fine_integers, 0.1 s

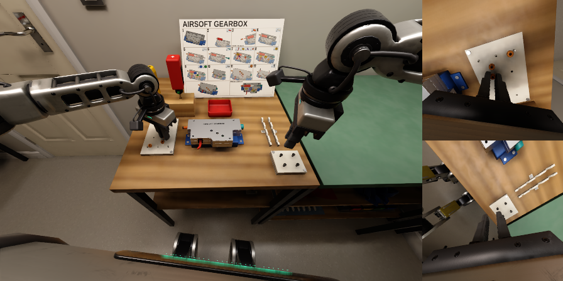R 361 -160 152, 0 0 -100, 96 -27 0, 18. L 438 209 30, 0 0 -100, 39 92 0, 11. Base. Head 6 52. Camera 115 8 437, 61 6 -79, 11 -99 0
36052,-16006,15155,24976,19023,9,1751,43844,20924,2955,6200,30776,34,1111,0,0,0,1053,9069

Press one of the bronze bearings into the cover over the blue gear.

36053,-16007,15156,24976,19023,10,1752,43845,20923,3855,6194,30781,34,0,0,-1,-1,1044,9069
